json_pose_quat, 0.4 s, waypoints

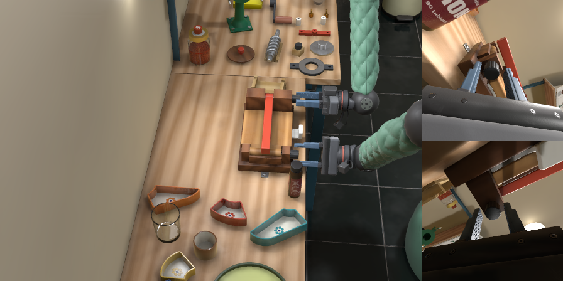R 767 46 92, 100 0 0, 0 98 22, 42. L 769 260 57, 100 0 0, 0 -58 81, 42. Base. Camera 840 1535 1420, 10 -69 -72, -99 -11 -4
{"right": {"position": [0.767, 0.046, 0.092], "rotation": [0.702, 0.077, 0.704, 0.078], "gripper": 0.042}, "left": {"position": [0.769, 0.260, 0.057], "rotation": [0.322, 0.630, 0.323, 0.629], "gripper": 0.042}, "base": [0.000, 0.000, 0.000]}

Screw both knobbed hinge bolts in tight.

{"right": {"position": [0.717, 0.051, 0.092], "rotation": [0.703, 0.075, 0.703, 0.077]}, "left": {"position": [0.718, 0.264, 0.057], "rotation": [0.323, 0.629, 0.324, 0.629]}}
